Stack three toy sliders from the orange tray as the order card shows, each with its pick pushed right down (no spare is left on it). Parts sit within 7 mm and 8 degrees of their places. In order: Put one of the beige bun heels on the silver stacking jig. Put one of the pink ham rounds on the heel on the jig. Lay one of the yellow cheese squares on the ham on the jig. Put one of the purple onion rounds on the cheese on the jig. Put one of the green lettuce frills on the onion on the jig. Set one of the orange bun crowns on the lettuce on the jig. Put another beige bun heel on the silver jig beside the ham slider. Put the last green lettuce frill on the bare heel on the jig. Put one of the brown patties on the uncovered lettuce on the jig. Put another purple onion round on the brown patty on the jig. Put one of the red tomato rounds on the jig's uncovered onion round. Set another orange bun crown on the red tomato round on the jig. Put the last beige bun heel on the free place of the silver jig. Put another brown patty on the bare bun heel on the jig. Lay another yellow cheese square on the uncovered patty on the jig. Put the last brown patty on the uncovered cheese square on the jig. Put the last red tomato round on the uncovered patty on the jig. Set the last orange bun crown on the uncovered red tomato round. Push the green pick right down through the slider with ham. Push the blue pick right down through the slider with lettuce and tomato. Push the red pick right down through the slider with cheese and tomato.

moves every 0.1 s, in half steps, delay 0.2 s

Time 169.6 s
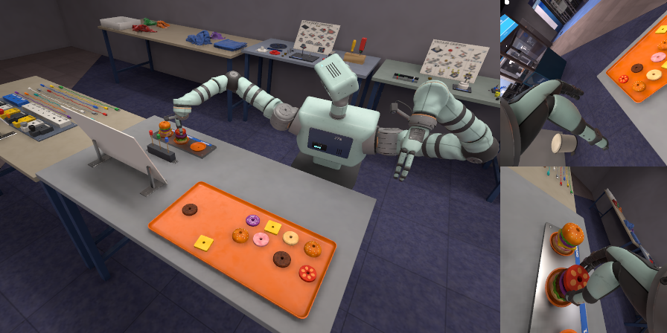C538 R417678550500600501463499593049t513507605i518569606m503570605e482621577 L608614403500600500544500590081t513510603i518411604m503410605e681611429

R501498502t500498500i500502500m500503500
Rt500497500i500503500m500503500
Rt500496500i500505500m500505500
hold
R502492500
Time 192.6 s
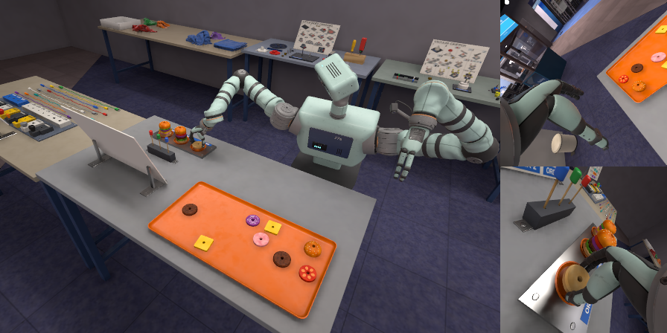C538 R440687536500600500414500552051t513507604i517571606m503571605e491623590 L608614403500600500544500590081t513510603i518411604m503410605e681611429

Rt500498500i500503500m500503500
Rt500497500i500504500m500503500
Rt500496500i500507500m500505500
Ri500508500m500505500
Ri500505500m500505500
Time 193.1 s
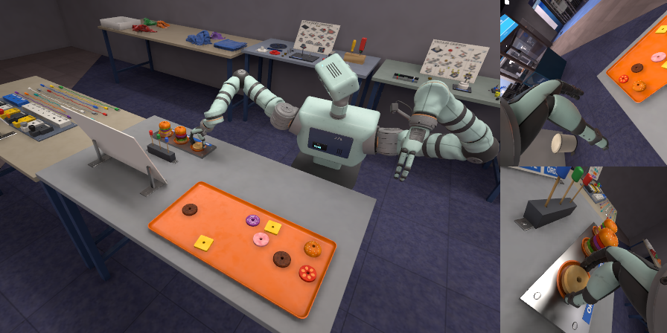C538 R441688536500600500414500552056t512504604i517572606m503573605e491623589 L608614403500600500544500590081t513510603i518411604m503410605e681611429

R501484502i500500499m500504500
R502466500t500498500i500500499m501504500
R505450479500498502500m500501500
R508444446500496502500i500501500m500499500e472498469
R510458420500494500500e455502448
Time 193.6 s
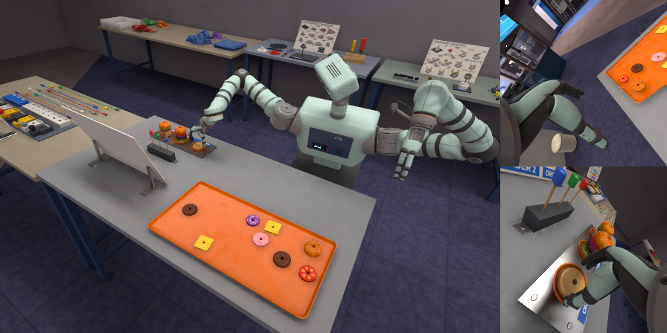C538 R440683535499600500414499551066t512500604i517578605m504580605e492622590 L608614404500600500544500590081t513510603i518411604m503410605e681611429

R512476406500492500500e446504432
R513488400500490500500
R513494398500490500500
R515498399500490500500
R515498399500490500500
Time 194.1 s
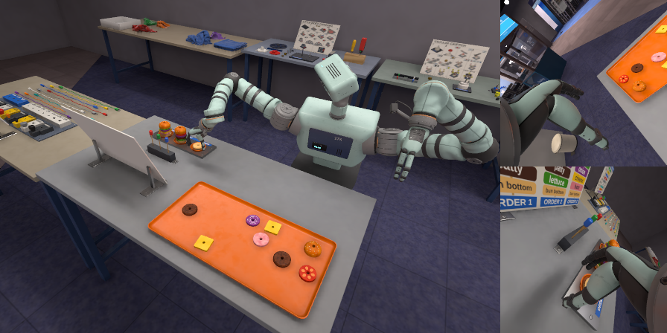C538 R443676511499600500411499545066t512500604i518579605m503579605e481622576 L608614403500600500544500590081t513510603i518411604m503410605e681611428

R513498398500488500500
R511500398498488501500
R511498398498490501500e481510403
R511498398500490502500
R511496398498490501500
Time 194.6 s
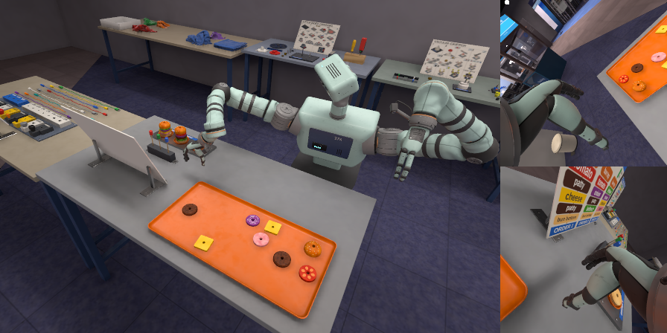C538 R446677482500600501407499536066t512500604i518579605m503579605e470626551 L608614403500600500544500590081t513510603i518411604m503410605e681611429

R511498400498490500500
R509498399498488501500e514496403 Le499502498
R505500399498488501500e522486405
R505500400498490501500e529494404
R504504402498490501500
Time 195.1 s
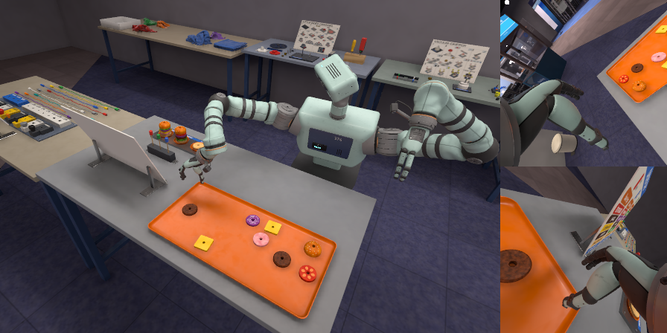C538 R449677450500600501403500526066t512500604i518579605m503579605e471626519 L608614403500600500544500590081t513510603i518411604m503410605e681611429

R502512420
R502520447e525514444
R500518473498498501500
R499508494
R499502504
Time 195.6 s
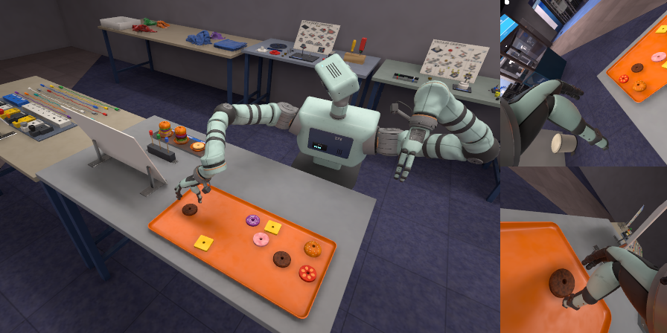C538 R450681432500600501402500522066t512500604i518579605m503579605e478628502 L608614403500600500544500590081t513510603i518411604m503410605e681611429

R499498504
hold
hold
hold
hold
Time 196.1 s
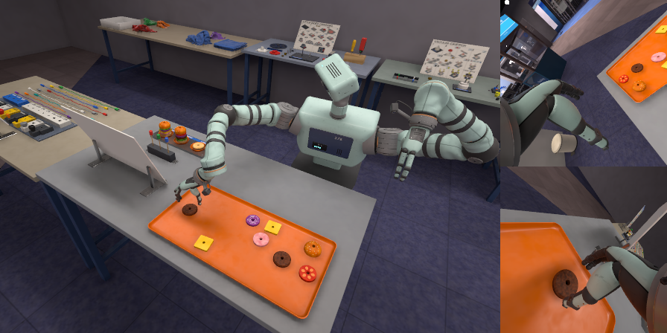C538 R449682431499600500402499521066t512500604i518579605m503579605e478629501 L608614403500600500544500590081t513510603i518411604m503410605e681611429

hold
R499496504
hold
R501496504
hold
hold
